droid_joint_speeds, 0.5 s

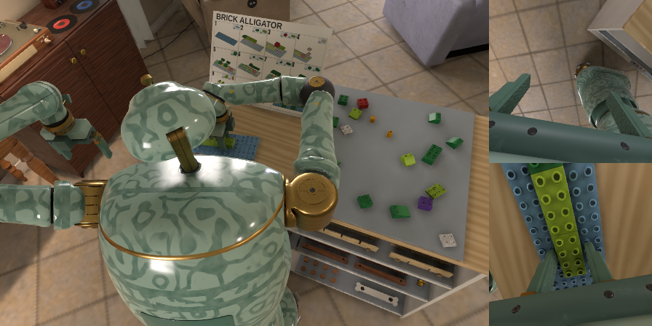R joints 114 12 -96 101 -120 101 -22, 504 8 24, 0 1 -100, 98 -19 0, 40. L joints 54 126 -9 140 161 -101 65, 335 354 197, 0 0 -100, 0 -100 0, 110. Torso joints 106. Base. Camera -157 -181 857, 56 11 -82, 5 -99 -11

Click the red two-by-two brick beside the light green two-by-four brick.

[0.11, 0.08, 0.05, 0.04, 0.09, 0.07, -0.09, 0.63, -0.01, 0.00, 0.00, 0.00, 0.00, 0.00, 0.00, 0.00, 0.001, 0.000, 0.000, 0.000]
